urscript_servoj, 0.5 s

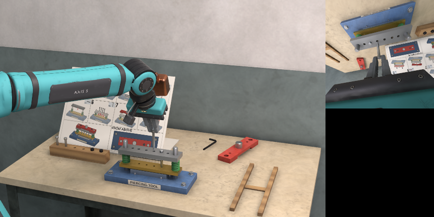R joints 28 -24 119 17 60 -37, 479 -160 183, 48 3 -87, -6 100 0, 11. Camera -814 -769 776, 86 38 -35, 40 -92 -1
servoj([0.4914, -0.4162, 2.0800, 0.2959, 1.0542, -0.6413])
rq_move(230)

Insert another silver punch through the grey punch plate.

servoj([0.4896, -0.4131, 2.1495, 0.3085, 0.9843, -0.6645])
rq_move(254)
